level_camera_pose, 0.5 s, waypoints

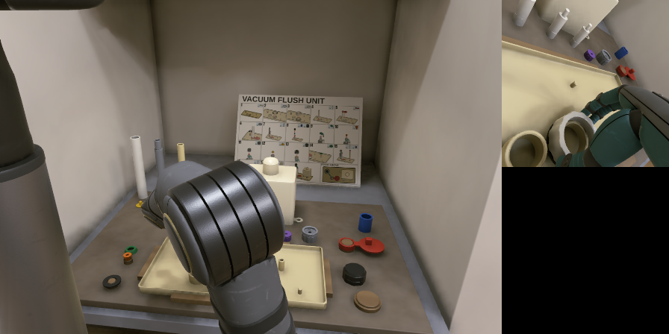R -58 489 596, 0 100 -1, 85 0 53, 52, tips 14 7 105, 18 72 106, 3 72 105. Base. Camera 541, 0 40 92, 100 0 0
R486622399500600499585500553052t500500500i500500500m500500500 B500500500

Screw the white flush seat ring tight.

R486622399500600500597500522037t499513499i500492499m500494499
